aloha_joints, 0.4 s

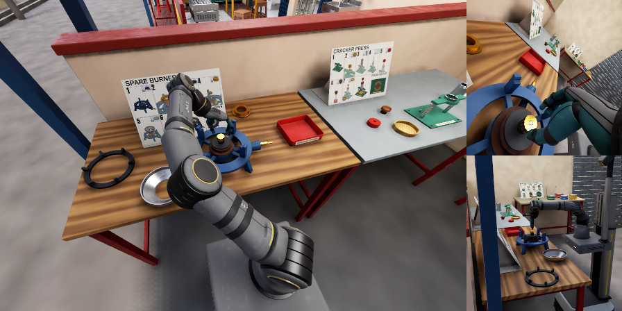R joints -55 56 -74 65 16 95 94, 516 49 991, 1 0 -100, -22 -98 0, 39, tips 13 14 105, 18 65 105, 3 65 105. Torso joints 488. Base. Camera 14 139 1455, 62 -17 -77, -27 -96 0
[-0.952, 0.979, -1.300, 1.133, 0.284, 1.660, 1.640, 0.48, 0.013, 0.014, 0.105, 0.018, 0.065, 0.105, 0.003, 0.065, 0.105, 0.488, 0.000, 0.000, 0.000]

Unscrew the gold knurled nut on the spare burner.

[-0.976, 1.005, -1.279, 1.205, 0.300, 1.591, 1.664, 0.48, 0.013, 0.014, 0.105, 0.018, 0.065, 0.105, 0.003, 0.065, 0.105, 0.488, 0.000, 0.000, 0.000]
